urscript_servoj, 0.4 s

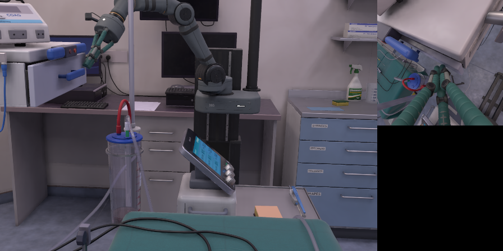R joints 12 50 23 68 8 63 114, 563 -469 564, 58 -36 -73, -41 -91 12, 2. Torso joints 857. Base. Camera 2117 -11 728, -97 -6 -24, -6 100 2
servoj([0.2157, 0.8641, 0.3978, 1.1794, 0.1475, 1.0977, 1.9948])
rq_move(251)
set_torso([0.857])
set_base([0.000, 0.000, 0.0000])

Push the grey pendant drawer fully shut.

servoj([0.3036, 0.7878, 0.4866, 1.0494, 0.1180, 1.1397, 2.0026])
rq_move(254)
set_base([0.000, 0.000, 0.0006])
